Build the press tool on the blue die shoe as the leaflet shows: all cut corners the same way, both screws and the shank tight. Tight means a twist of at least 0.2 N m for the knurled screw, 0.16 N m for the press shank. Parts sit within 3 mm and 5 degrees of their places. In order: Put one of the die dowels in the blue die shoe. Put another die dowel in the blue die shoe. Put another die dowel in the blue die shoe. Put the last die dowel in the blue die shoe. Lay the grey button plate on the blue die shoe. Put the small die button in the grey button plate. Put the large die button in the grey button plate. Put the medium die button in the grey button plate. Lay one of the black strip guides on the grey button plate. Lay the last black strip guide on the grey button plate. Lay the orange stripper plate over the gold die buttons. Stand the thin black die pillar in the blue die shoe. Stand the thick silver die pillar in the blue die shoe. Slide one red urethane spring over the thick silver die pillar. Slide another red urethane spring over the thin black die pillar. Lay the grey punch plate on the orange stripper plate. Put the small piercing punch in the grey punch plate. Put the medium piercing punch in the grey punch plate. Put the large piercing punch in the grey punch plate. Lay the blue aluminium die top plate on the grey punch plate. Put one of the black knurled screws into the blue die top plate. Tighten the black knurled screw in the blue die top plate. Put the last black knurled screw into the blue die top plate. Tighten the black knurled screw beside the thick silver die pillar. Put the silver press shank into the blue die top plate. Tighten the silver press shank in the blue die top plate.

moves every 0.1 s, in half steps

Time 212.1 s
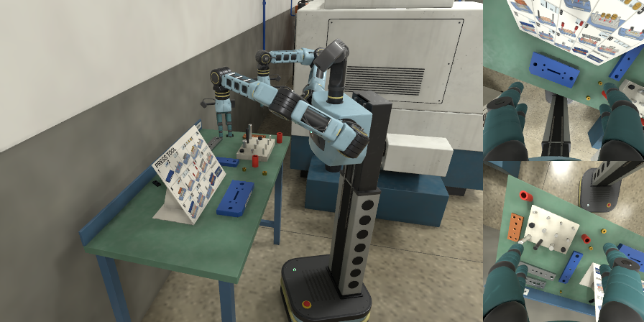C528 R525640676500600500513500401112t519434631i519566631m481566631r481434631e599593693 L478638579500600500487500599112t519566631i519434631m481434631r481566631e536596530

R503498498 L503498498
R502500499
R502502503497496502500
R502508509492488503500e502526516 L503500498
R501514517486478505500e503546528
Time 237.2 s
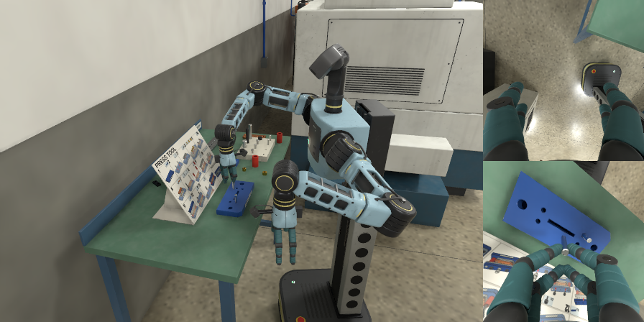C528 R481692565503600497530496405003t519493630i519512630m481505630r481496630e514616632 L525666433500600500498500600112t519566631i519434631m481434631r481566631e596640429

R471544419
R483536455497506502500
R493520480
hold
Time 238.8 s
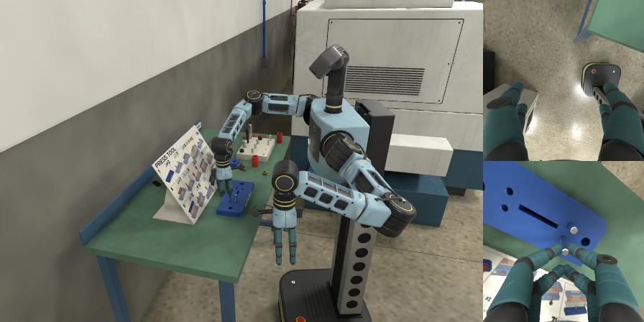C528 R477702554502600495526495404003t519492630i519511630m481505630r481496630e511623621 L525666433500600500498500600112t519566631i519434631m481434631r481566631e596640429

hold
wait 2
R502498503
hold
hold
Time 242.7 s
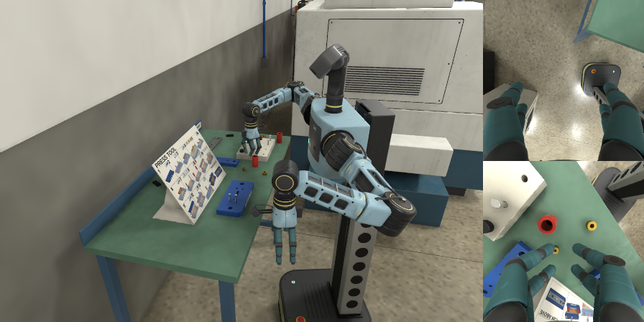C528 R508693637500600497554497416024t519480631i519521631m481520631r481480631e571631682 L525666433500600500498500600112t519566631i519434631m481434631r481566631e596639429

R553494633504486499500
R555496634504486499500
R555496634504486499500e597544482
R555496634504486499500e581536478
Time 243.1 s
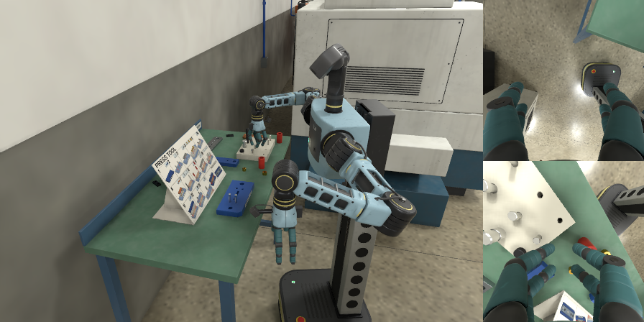C528 R517692659499600497561498421024t519480631i519521631m481520631r481480631e591640681 L525666433500600500498500600112t519566631i519434631m481434631r481566631e596639429

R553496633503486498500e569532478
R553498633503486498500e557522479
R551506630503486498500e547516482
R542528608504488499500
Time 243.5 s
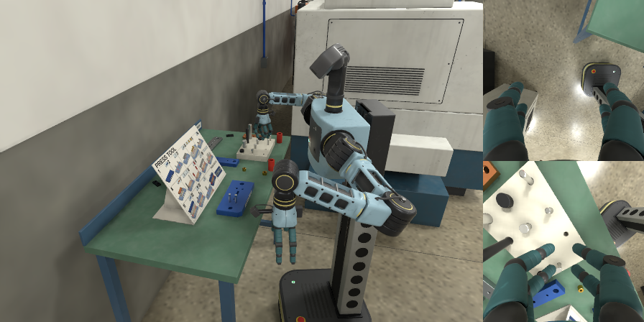C528 R524692678500600498566499425024t519480631i519521631m481520631r481480631e601645677 L525666433500600500498500600112t519566631i519434631m481434631r481566631e596639429

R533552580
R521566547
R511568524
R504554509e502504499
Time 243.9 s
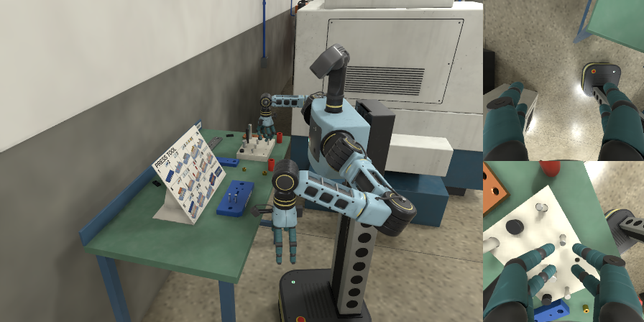C528 R529701691500600499569499428024t519480631i519521631m481520631r481480631e604645676 L526666434500600500498500600112t519566631i519434631m481434631r481566631e596639429

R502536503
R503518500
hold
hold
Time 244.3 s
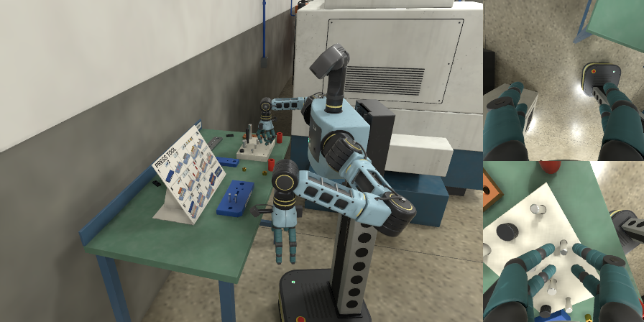C528 R530706691500600500569500428024t519480631i519521631m481520631r481480631e604645676 L525666434500600500498500600112t519566631i519434631m481434631r481566631e596640429

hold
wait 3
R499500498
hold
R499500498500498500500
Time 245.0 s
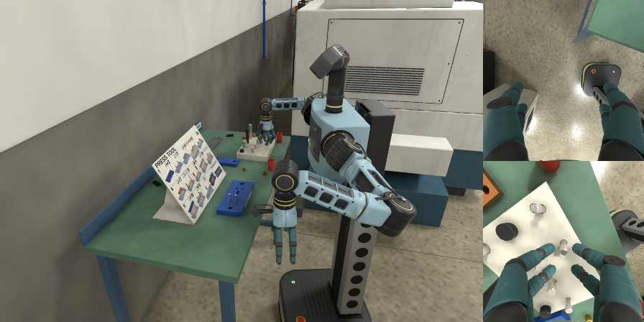C528 R529706691500600500569500428024t519480631i519521631m481520631r481480631e604645676 L525666434500600500498500600112t519566631i519434631m481434631r481566631e596640429

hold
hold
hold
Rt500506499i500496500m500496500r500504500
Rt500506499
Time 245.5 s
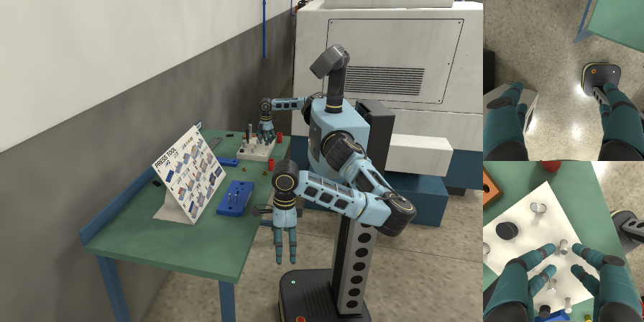C528 R529706691500600500570500429023t519481631i519520631m481519631r481481631e604645676 L525666434500600500498500600112t519566631i519434631m481434631r481566631e596640429

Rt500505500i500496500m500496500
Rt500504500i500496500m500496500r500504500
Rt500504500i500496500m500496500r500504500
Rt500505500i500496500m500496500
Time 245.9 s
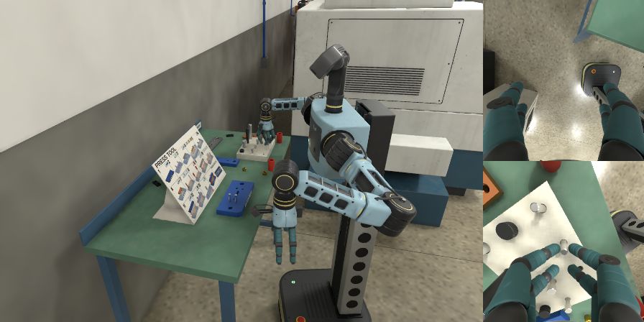C528 R529706691500600500570500429010t519488631i519514631m481513631r481486631e604645676 L525666434500600500498500600112t519566631i519434631m481434631r481566631e596640429

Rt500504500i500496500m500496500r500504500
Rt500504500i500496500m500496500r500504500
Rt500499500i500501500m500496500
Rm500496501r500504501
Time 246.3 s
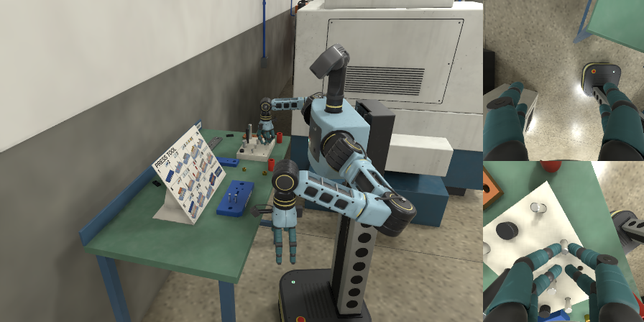C528 R529706691500600500570500428008t518489631i519514631m481509631r481490631e604645676 L525666434500600500498500600112t519566631i519434631m481434631r481566631e596640429

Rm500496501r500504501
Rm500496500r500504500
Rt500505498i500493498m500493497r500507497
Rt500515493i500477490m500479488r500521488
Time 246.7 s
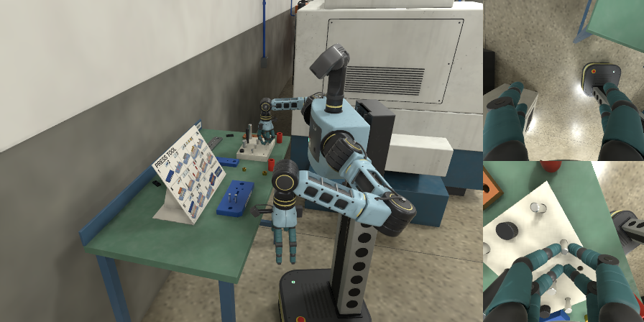C528 R529706691500600500570500429006t518490631i519513631m481506631r481493631e604645676 L525666434500600500498500600112t519566631i519434631m481434631r481566631e596640429

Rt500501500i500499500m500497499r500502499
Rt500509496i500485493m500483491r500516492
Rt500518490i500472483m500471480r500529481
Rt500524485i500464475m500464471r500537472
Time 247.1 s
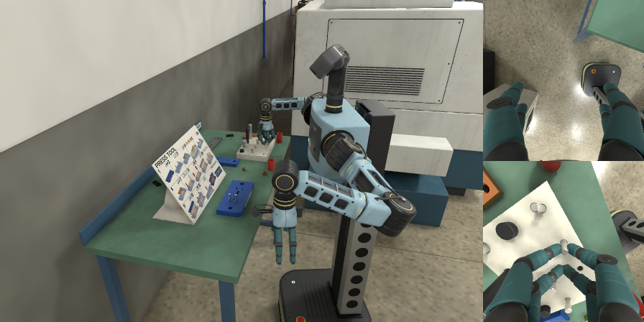C528 R529706691500600500570500428004t518491630i519512630m481505631r481494631e604645676 L525666434500600500498500600112t519566631i519434631m481434631r481566631e596640429

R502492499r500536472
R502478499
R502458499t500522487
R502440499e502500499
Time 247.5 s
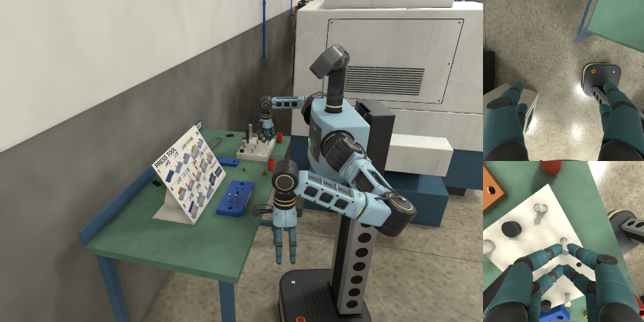C528 R529702691500600500570500428003t518492629i519511630m481504630r481495630e604645676 L525666434500600500498500600112t519566631i519434631m481434631r481566631e596640429

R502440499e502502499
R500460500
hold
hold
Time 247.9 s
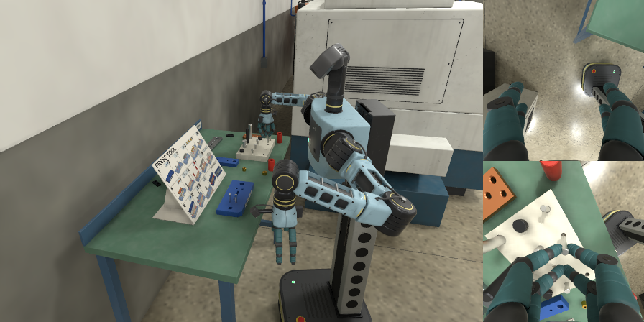C528 R529696691500600500570500429003t518492629i519511630m481504630r481495630e604645676 L525666433500600500498500600112t519566631i519434631m481434631r481566631e596639429

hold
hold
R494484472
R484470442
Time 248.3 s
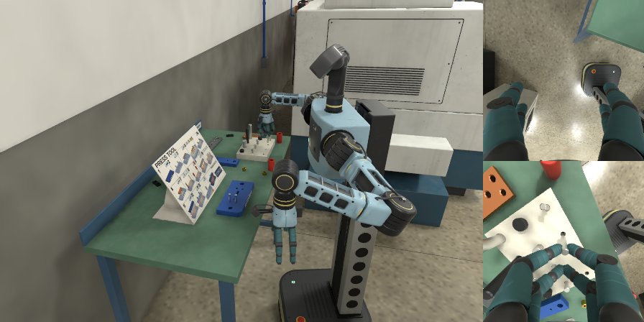C528 R529695689500600500570500428003t518492629i519511630m481504630r481495630e604645676 L525666434500600500498500600112t519566631i519434631m481434631r481566631e596639429

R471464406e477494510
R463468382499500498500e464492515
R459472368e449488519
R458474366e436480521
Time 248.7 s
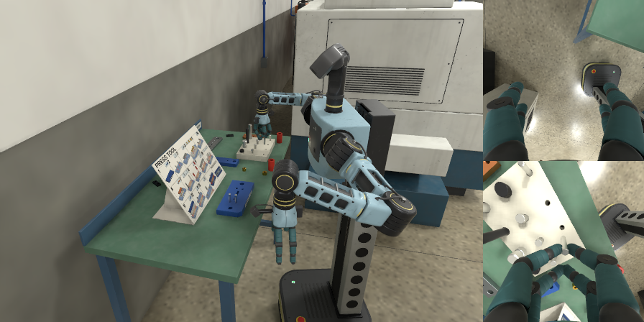C528 R522689670501600500570500428003t518492629i519511630m481504630r481495630e598643678 L525666433500600500498500600112t519566631i519434631m481434631r481566631e596639429

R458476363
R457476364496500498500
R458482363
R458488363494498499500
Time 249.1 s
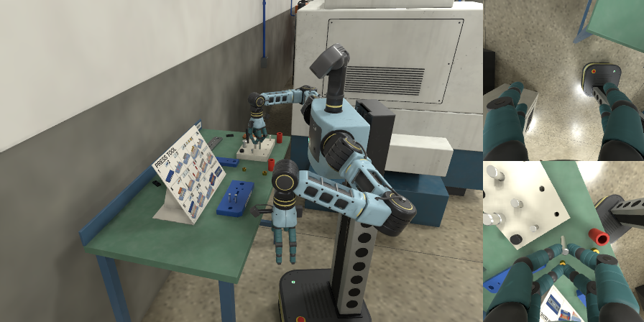C528 R515686648502600500570499428003t518492629i519511630m481504630r481495630e584637682 L525666434500600500498500600112t519566631i519434631m481434631r481566631e596639429

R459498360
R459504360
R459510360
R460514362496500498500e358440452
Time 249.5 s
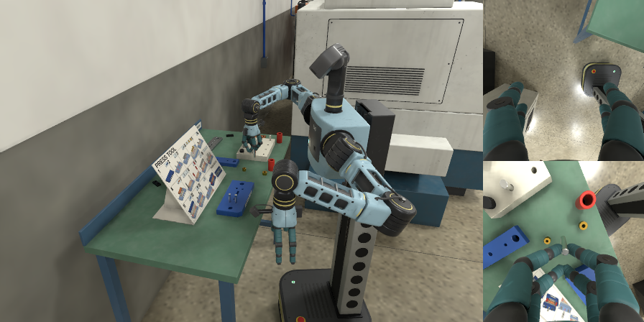C528 R507686625502600499570498429003t518492629i519511630m481504630r481495630e562627681 L525666433500600500498500600112t519566631i519434631m481434631r481566631e596639429

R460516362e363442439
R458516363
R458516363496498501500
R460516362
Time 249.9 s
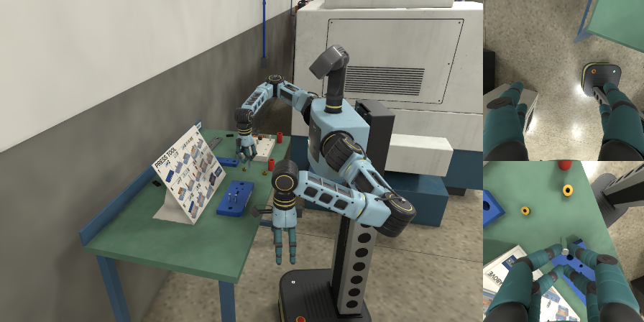C528 R500689602504600499571497429003t518492629i519511630m481504630r481495630e539618669 L525666433500600500498500600112t519566631i519434631m481434631r481566631e596640429

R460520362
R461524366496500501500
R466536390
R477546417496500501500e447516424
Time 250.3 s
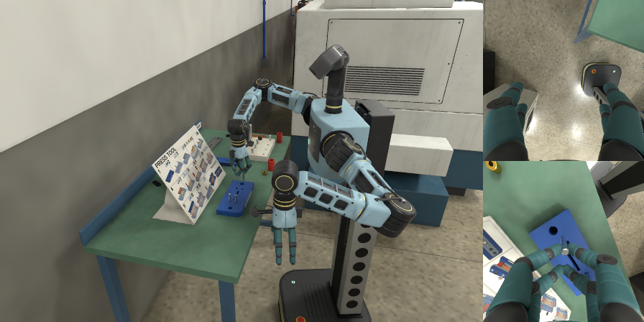C528 R493694581504600498571496430003t518492629i519511630m481504630r481495630e522618651 L525666433500600500498500600112t519566631i519434631m481434631r481566631e596640429

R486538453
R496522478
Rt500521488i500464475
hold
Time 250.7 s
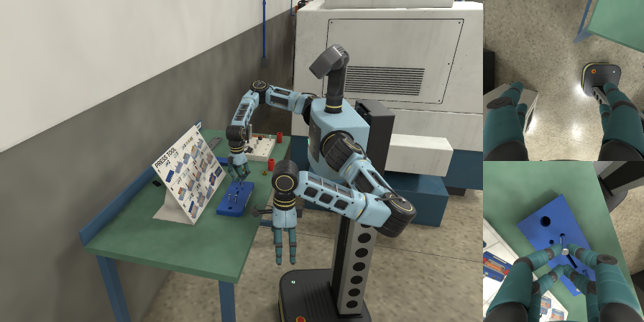C528 R492698577504600497571495430003t518492629i519511630m481504630r481495630e519619645 L525666433500600500498500600112t519566631i519434631m481434631r481566631e596640429

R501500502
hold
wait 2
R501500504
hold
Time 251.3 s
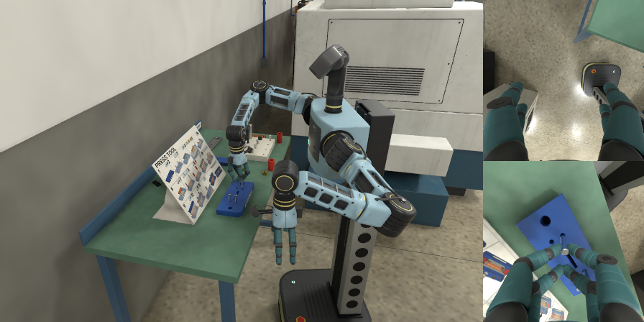C528 R492698577504600497571495430003t518492629i519511630m481504630r481495630e519619646 L525666433500600500498500600112t519566631i519434631m481434631r481566631e596640429

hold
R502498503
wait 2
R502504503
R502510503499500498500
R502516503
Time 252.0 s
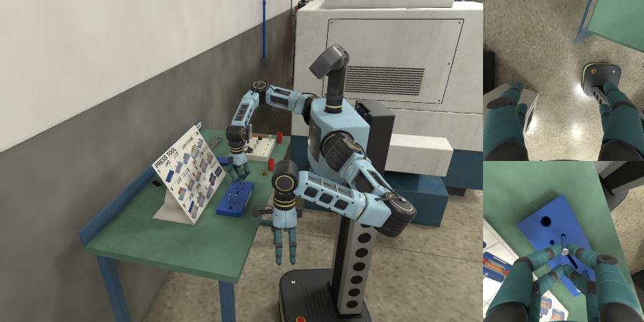C528 R492699577504600497571495430003t518492629i519511630m481504630r481495630e519620646 L525666433500600500498500600112t519566631i519434631m481434631r481566631e596640429

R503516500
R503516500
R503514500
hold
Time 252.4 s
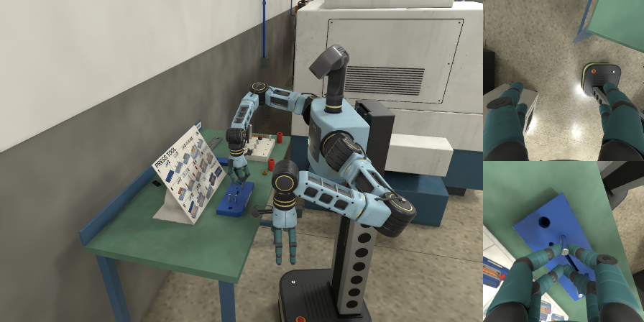C528 R492702577504600496571494430003t518492629i519511630m481504630r481495630e518621645 L525666433500600500498500600112t519566631i519434631m481434631r481566631e596640429

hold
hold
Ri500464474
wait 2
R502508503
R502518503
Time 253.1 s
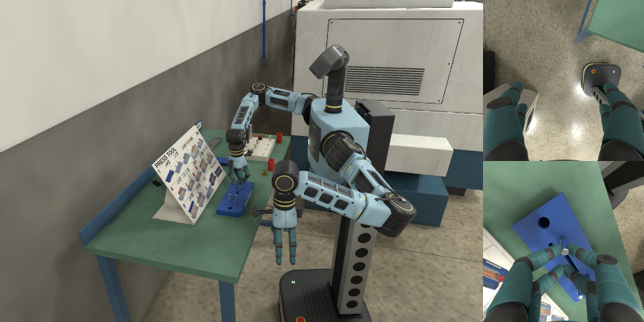C528 R492702577504600496571494430003t518492629i519511630m481504630r481495630e518622645 L525666433500600500498500600112t519566631i519434631m481434631r481566631e596640429

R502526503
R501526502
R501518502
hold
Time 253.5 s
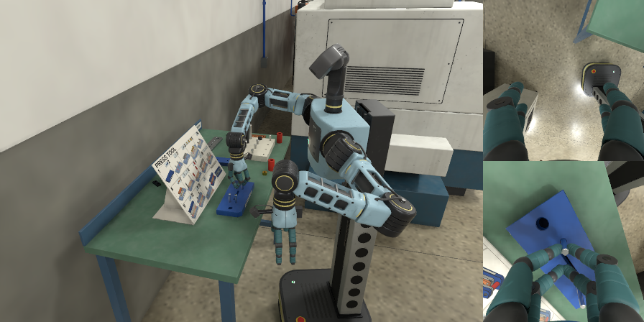C528 R492707577504600496571494430003t518492629i519511630m481504630r481495630e518624645 L525666433500600500498500600112t519566631i519434631m481434631r481566631e596640429

hold
Rt500516492i500471482m500472481r500528481
Rt500506498i500489496m500489495r500510495
R502500503t500499500i500501500m500501500r500499500
R502494503t500497500i500503500m500503500r500497500
